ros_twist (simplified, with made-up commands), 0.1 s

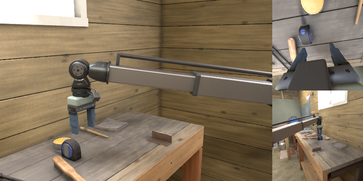R 512 953 116, 0 -1 -100, 47 -89 1, 72. Camera -358 1196 450, 86 -46 -22, -47 -88 0

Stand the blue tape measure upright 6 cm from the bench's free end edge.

twist: {linear: {x: 0.004, y: 0.141, z: -0.014}, angular: {x: 0.00, y: 0.00, z: 0.00}}
gripper: {position: 0.072}
